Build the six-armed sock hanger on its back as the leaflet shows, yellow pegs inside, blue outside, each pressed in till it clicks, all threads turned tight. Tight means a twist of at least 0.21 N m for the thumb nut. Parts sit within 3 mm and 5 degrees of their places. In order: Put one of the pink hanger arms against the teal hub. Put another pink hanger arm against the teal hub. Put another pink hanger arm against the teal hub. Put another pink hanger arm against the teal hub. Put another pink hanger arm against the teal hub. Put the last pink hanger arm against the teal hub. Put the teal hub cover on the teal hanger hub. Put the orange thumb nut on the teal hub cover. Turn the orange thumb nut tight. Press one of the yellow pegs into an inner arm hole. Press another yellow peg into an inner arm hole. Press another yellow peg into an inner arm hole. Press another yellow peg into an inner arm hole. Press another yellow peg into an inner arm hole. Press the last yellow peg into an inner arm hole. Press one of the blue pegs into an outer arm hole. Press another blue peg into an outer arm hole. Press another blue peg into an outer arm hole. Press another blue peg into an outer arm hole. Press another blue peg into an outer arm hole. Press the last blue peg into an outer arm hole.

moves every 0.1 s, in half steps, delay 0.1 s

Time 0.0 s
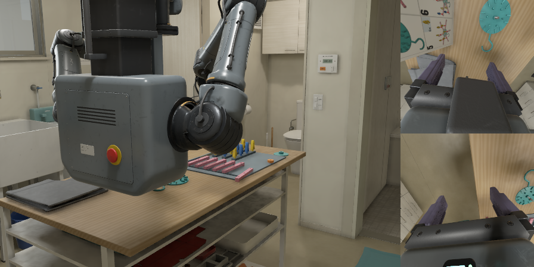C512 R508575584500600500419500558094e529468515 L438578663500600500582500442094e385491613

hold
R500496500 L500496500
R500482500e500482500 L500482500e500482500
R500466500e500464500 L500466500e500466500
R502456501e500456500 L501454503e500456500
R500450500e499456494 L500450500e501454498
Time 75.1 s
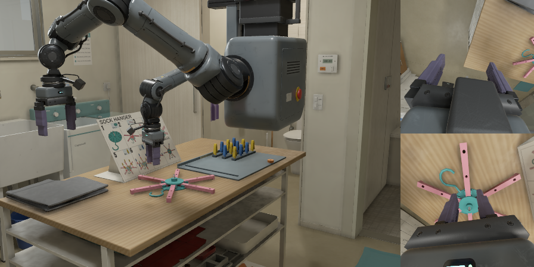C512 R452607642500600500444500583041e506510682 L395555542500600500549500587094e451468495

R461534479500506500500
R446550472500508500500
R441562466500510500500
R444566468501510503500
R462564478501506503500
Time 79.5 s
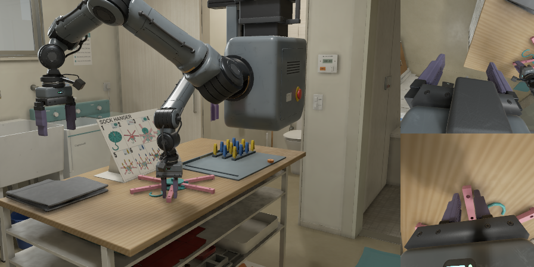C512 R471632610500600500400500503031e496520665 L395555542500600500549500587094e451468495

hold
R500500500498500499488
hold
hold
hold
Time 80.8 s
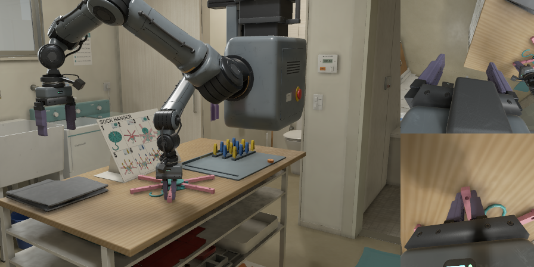C512 R471632610500600500400500503028e496520664 L395555542500600500549500587094e451468494

hold
hold
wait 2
R502486501
R504470505498502499500e502472511
R521458523498506499500
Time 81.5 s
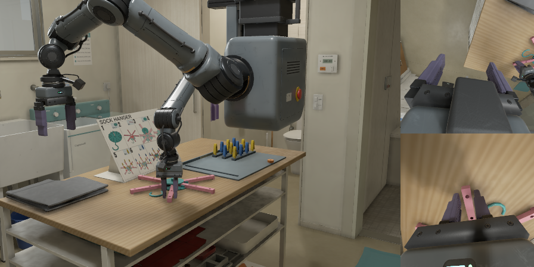C512 R471629610500600500400500504031e496517666 L395555542500600500549500587094e451468494

R541458543500510500523
R560472563500514500500
R567488572500516500500
R571496575500518500500
R571498575500518500500
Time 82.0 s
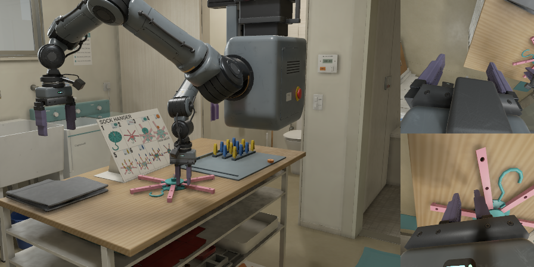C512 R485623625499600500401499515037e504511680 L395555542500600500549500587094e451468494

R570498576501518498500
R570498576501516498500
R571500575500516500500e585504572
R572498573500518500500e606528579
R571498575501518498500e627538573
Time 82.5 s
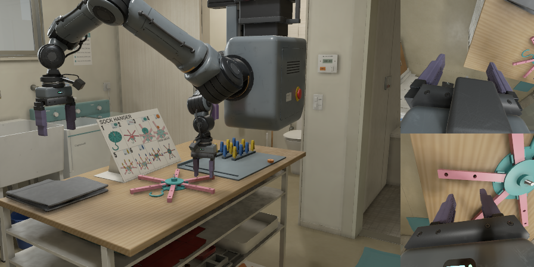C512 R508622648499600500406499534054e532513706 L395555542500600500549500587094e450468494

R571500575501518498500e636536562 Le502508501
R572500576500518500500
R570496576500518500500e648512532
R571498575501518498500e648516518
R571500575501516498500
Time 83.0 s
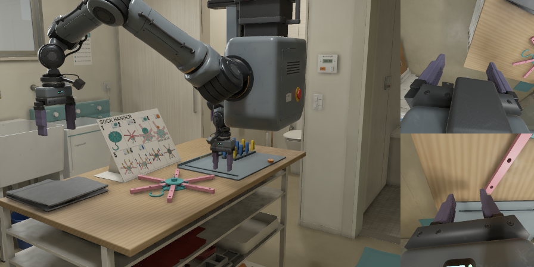C512 R528621668500600500413500550054e573519717 L395555542500600500549500587094e450468494

R570500576500516500500
R571498575500518500500
R571498575500518500500
R570498576500518500500
R571498575501518498500
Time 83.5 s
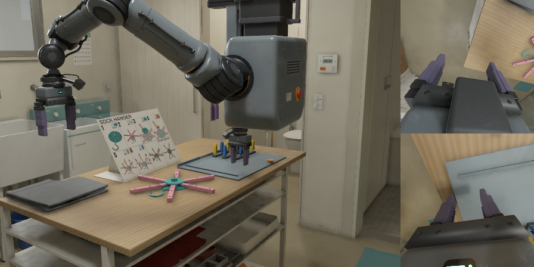C512 R548621689499600499423500563054e612521708 L395555542500600500549500587094e450468494

R571498575501518498500
R571498575500518500500
R570498576500518500500
R570498576500518500500
R571498575501518498500
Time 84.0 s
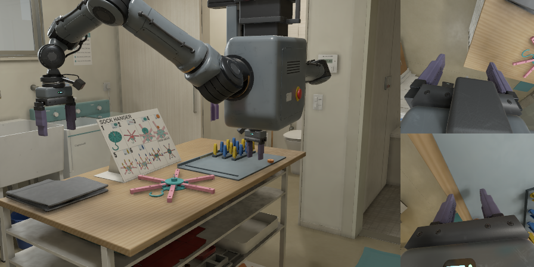C512 R566620708500600499433500575054e630521696 L395555542500600500549500587094e450468494

R571498575501516498500
R568500575502516501500
R562514569502516501500
R554528556501514498500
R533534533501508498500
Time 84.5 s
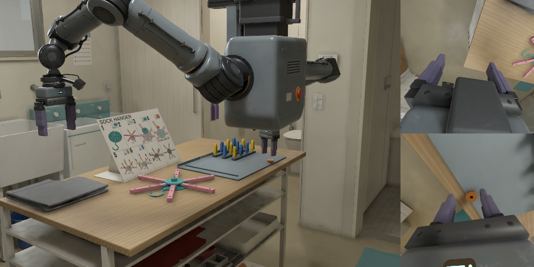C512 R586623729500600499447500585054e637519689 L395555542500600500549500587094e450468494

R511530512
R502518501
hold
R500500500
hold
R498502499
R496508499
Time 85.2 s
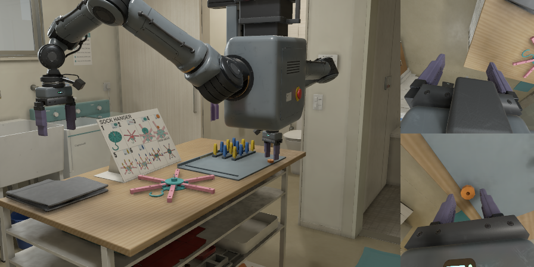C512 R588627730500600500448500585054e636519690 L395555542500600500549500587094e450468494

R491514499500500500460
R493518500500502500460
R498520499500502500460e495508504
R500514500
R499504502500498500460
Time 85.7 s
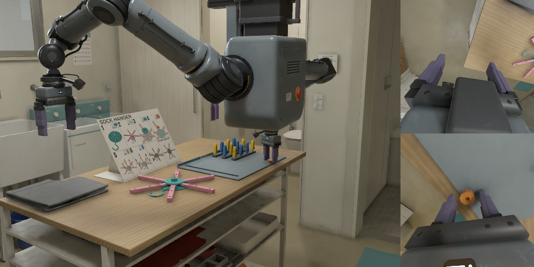C512 R587631730500600500449500586043e634520692 L395555542500600500549500587094e450468494

R500500500500498500470
hold
R500500500
hold
hold
hold
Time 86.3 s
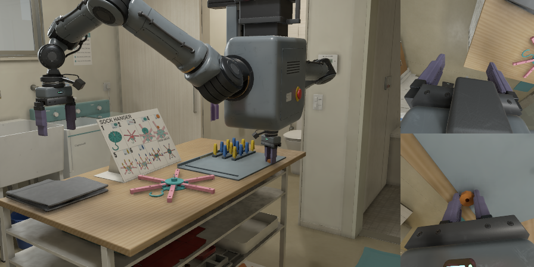C512 R586632730500600500448500585030e634520692 L395555542500600500549500587094e450468494

hold
L499498497502502501500
L498496496502504501500
L495494492503506502500
L493490488505510503500
L494488484507512504500
L492486483508516505500e519498474
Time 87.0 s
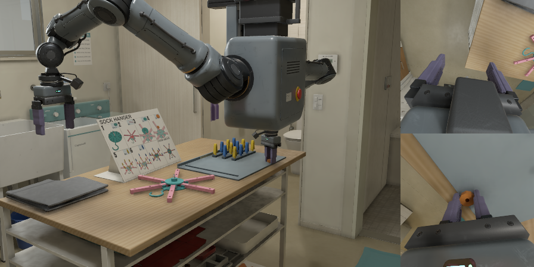C512 R586632730500600500448500585030e634520692 L394553541498600502553499585094e452468491

L493484481510518507500e521498471
L493482478512520508500e521502464
L491482477512524510500e524506459
L491484477514528511500
L493484478515530514500
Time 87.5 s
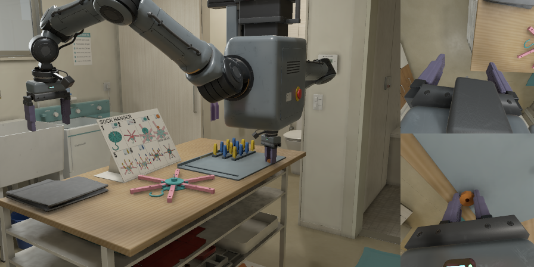C512 R586632730500600500448500585030e634520692 L392548535492599515571495571094e459470479

L493482481516532515500
L493484481515536517500e529520455
L494490484516536520500e529526455
L496494488519534519500e527538451
L498502489520530520500e524552449
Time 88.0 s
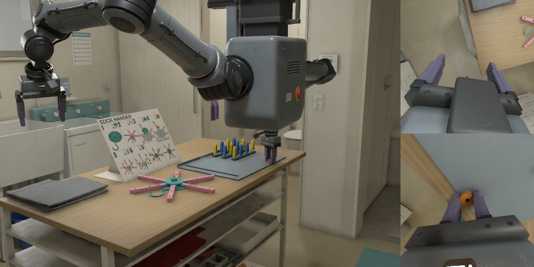C512 R586632730500600500448500585030e634520692 L390545530485593534590499543094e466478466

L498512492521526519500e520562451
L499526497522522514500e513570458
L502540504523516508500
L505556518525510502500
L510570535525508495500e488600482
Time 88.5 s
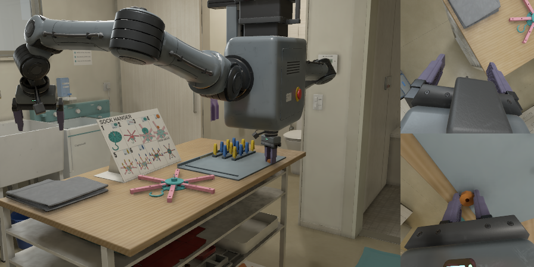C512 R586632730500600500448500585030e634520692 L390552529484580557597503523094e469499454

L517578554525508488500e476604496
L524582577524508485500e469604511
L530578601523510484500e463600524
L539570620518516483500e454590542
L545554639517522485500e444578557
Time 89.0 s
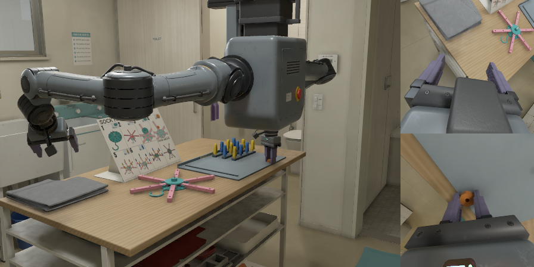C512 R587632730500600500448500585030e634520692 L397573550500567575598486513094e460527459

L556546649513526487500e441568569
L567536651509530489500e440558581
L576524654507534493500e438542591
L585514648502536497500e440524597
L589508639499536502500e441508602
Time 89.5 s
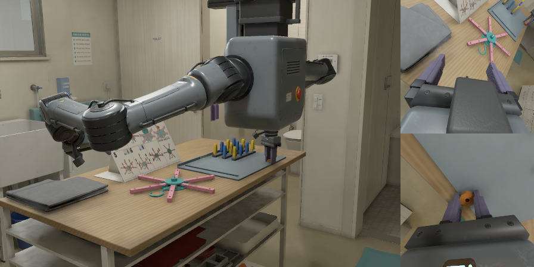C512 R586632730500600500448500585030e634520692 L416583592529558576595476483094e443541484

L592504626496538507500e447496607
L595504611493538510500e451478609
L594506597489538514500e460470610
L587508578486536517500e466458607
L581510562484534521500e475450605
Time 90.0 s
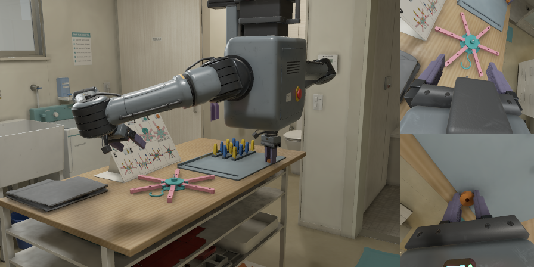C512 R586632730500600500448500585030e634520692 L442585623548566558585482451094e431534514

L568514546483532522500e483442599
L556518534484532525500e491438594
L544520521483528527500e499436585
L532520513481526529500e506436583
L517520506483524530500e511436574
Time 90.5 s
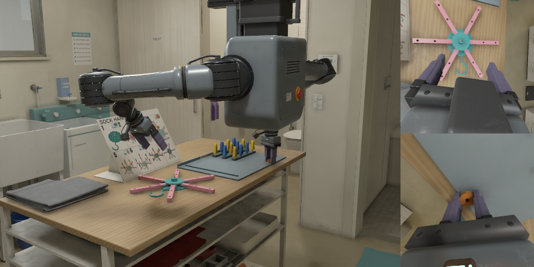C512 R586632730500600500448500585029e633520693 L459590633543585531570490429094e430517540

Re501502498 L507518500483520530500e517438566
L495514497483516530500e522436562
L488512492484514528500e525446557
L484506492485514526500e523452546
L479506491488512523500e523458539
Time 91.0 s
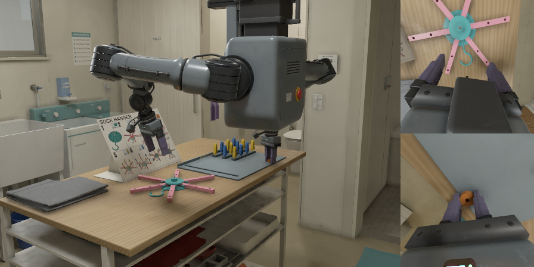C512 R587632730500600500448500585029e634520692 L458594633521597511558497419094e436502556

L478504493489508521500e523460534
L479500491490506520500e522466529
L481498492492506516500e517474521
L483498494494504513500e514480516
L488500497496504509500e511484512
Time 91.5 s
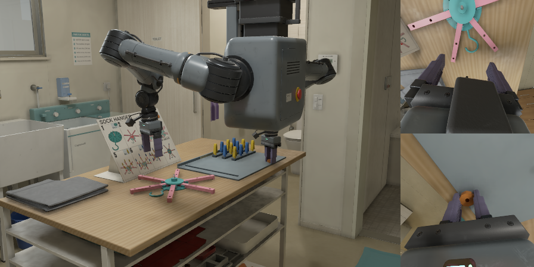C512 R587632730500600500448500585029e634520692 L453595631505600502553499415094e440494562

L494500498498502506500
hold
hold
hold
R500484500 L496506502502500497460
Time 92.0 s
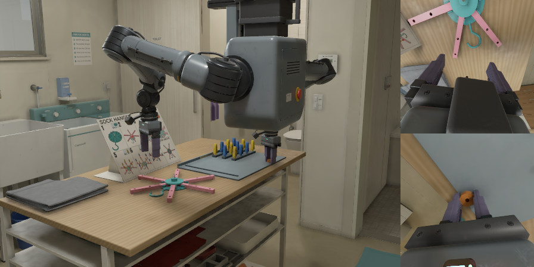C512 R586632730500600500448500585029e634520692 L451594630500600500552500414094e442492564

R493468496500498500500 L493512503505502492460
R473460480500490500500 L490522505509502482460
R447456461500480500500 L485532509514502475500
R428468449500474500500e483502515 L482536510517502473460
R418484442498470499500e469504530 L482536510517502473460
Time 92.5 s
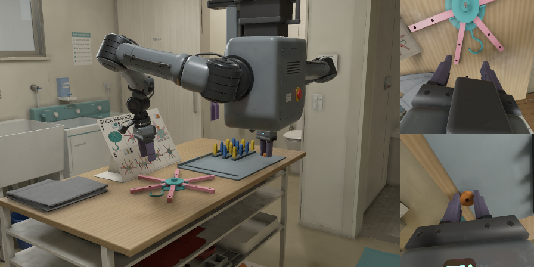C512 R578622724500600501439499579029e635519691 L449600632515599508550500413059e438498559

R413492439498466499500e455502540 L481538511517502470460
R412492441500466500500e446502543 L482540512517502470463
R412492438499468502500e437502545 L487544513519504471500
R414492437499468502500e427504543 L495548516517502473500
R414492437498466499500 L517556525514502478500
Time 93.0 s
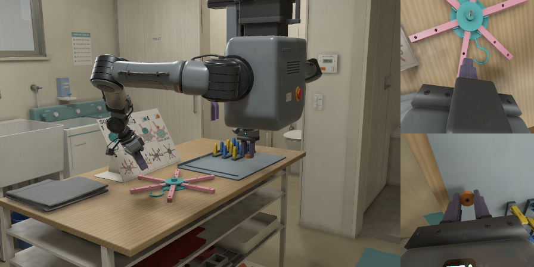C512 R554620708500600500417500556029e622520702 L444612635542588522548500412000e433513553

R413492439500466500500 L540562533510502485500
R415492440500468500500 L544556531505500492500
R415492440500468500500 L535544520
R411492439499466502500e385498526 L516530508
R412494438497466501500e381494518 L503520502
